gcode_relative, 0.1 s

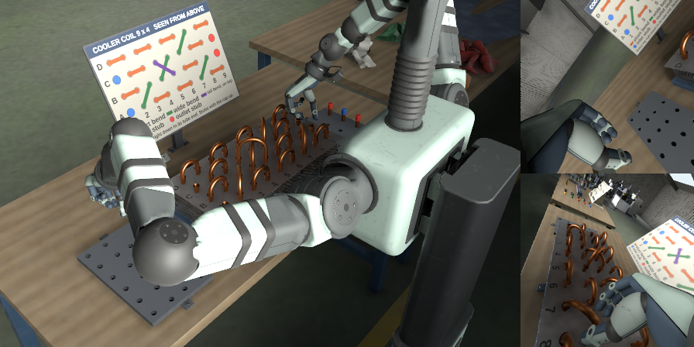R 424 -185 1069, -22 11 -97, 70 71 -8, 24, tips 12 -2 105, 18 35 98, 4 35 94, -8 28 56. L 468 380 1114, -1 1 -100, -100 1 1, 18, tips 13 -4 104, 16 -35 98, 4 -35 94, -8 -27 57. Base. Camera -284 782 1838, 51 -59 -63, -75 -66 0

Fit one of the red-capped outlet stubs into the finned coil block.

T1 G91 G1 X8.5 Y-20.2 Z-4.1 A-0.7 B-0.3 C-2.2 S23.9
T2 G91 G1 X0.0 Y0.0 Z0.0 A0.0 B0.0 C0.0 S17.7
